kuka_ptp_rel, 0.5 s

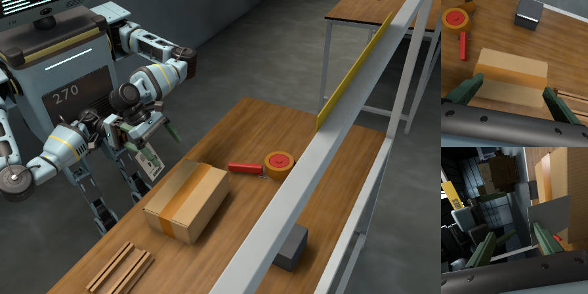R joints 65 22 -94 130 -27 -93 -7, 411 5 254, 96 25 -16, -15 -3 -99, 70. L joints 89 13 -80 96 -133 101 90, 526 32 257, 53 14 -84, 25 -97 -1, 110. Torso joints 506. Base. Camera 1272 -411 967, -57 51 -65, 72 68 -10

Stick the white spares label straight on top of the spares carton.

R: PTP_REL {A1 -0.07, A2 0.00, A3 -0.05, A4 0.18, A5 -0.10, A6 -0.17, A7 -0.07}
